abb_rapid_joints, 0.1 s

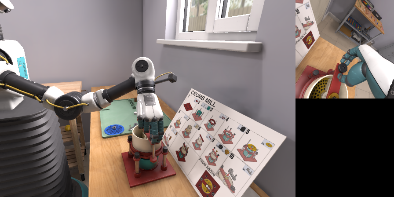R joints 61 18 58 -29 -108 71, 568 -491 191, -1 0 -100, -11 -99 0, 30, tips 15 24 124, 24 69 126, 6 69 126, -10 43 56, -22 42 51. Torso joints 308. Base. Camera 405 -899 490, 30 88 -36, 95 -32 1
MoveAbsJ [60.7,17.6,57.5,-28.8,-108.1,70.9], vmax, fine, tool0;
g_MoveTo 29.9;
Set_thumb [14.8,23.9,124.3];
Set_index [24.2,68.6,125.6];
Set_middle [6.2,69.0,125.5];
Set_ring [-10.0,43.1,56.1];
Set_little [-22.0,42.1,50.8];
Set_torso [308.3];
Set_base [0.0,0.0,0.0];

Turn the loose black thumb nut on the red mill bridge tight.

MoveAbsJ [52.7,21.6,73.5,-17.5,-102.9,50.5], vmax, fine, tool0;
g_MoveTo 32.1;
Set_thumb [14.9,23.1,124.3];
Set_index [24.2,70.3,125.7];
Set_middle [6.1,69.5,125.5];
Set_ring [-10.0,40.6,59.6];
Set_little [-21.5,40.6,53.3];
